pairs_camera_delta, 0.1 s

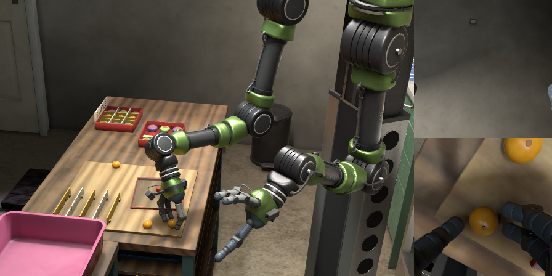R -105 253 1702, -3 89 45, -58 -38 72, 37, tips 0 -27 146, 12 26 147, -12 26 147. L 33 188 1167, -74 28 -61, -4 89 45, 126, tips 0 75 145, 12 -74 147, -12 -74 147. Base. Camera 1023, 3 -89 -45

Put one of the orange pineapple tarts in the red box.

R: position x=+0 y=+2 z=+1 grip=+1 index index_x=+0 index_y=+0 index_z=+0 middle middle_x=+0 middle_y=+0 middle_z=+0 | L: position x=+0 y=+0 z=+0 index index_x=+0 index_y=+0 index_z=+0 middle middle_x=+0 middle_y=+0 middle_z=+0 | base forward=+0 left=+0 turn_left=+0.0
